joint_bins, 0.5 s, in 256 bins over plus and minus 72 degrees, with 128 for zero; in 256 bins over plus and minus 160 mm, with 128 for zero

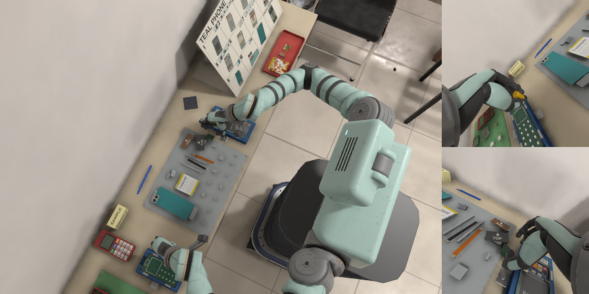R joints 52 40 -37 118 63 -95 103, 522 -64 42, 4 40 -91, 100 -3 3, 20, tips 14 17 90, 14 62 92, 6 37 62. L joints 70 104 -58 127 90 -65 71, 474 338 120, 0 0 -100, -100 1 0, 4, tips 12 -31 104, 22 -48 106, 5 -48 105. Torso joints 195. Base. Camera 309 306 1257, 13 -26 -96, -91 -42 0

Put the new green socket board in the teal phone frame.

125 126 126 124 121 135 123 63 128 128 128 128 128 128 128 128 128 128 128 128 128 128 128 128 0 128 128 128 128 128 128 128 128 128 128 128 128 128
